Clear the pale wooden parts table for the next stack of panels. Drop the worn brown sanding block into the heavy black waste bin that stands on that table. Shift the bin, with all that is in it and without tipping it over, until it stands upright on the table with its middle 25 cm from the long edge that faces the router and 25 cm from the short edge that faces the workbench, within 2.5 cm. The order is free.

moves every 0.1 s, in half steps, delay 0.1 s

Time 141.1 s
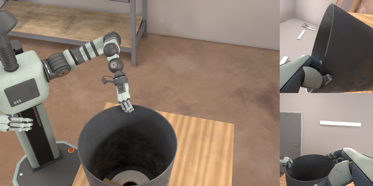C546 R393728435559559555580468449081t513490603i518589604m503590605r489590602e280731448 L484780496536591480498522598000t513460602i518450606m502449606r490448602e461762591

L506492592
L503492581500498503500
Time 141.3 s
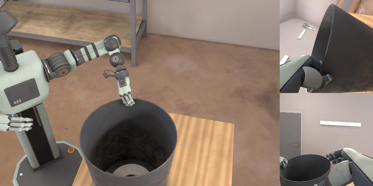C546 R393728436559559555580468449081t513490603i518589604m503590605r489590602e280731448 L485780506535591480498522598000t513460602i518450606m502449606r490448602e460770595

Re506500497 L501492557e493522516
L502492535
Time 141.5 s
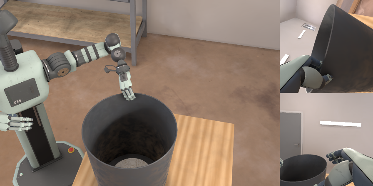C546 R393728436559559555580468449081t513490603i518589604m503590605r489590602e280731448 L486780512534592480498522598000t513461602i518450606m502450606r490448602e459773597

L499492527500500500500
Re506500497 L499492527e490498516
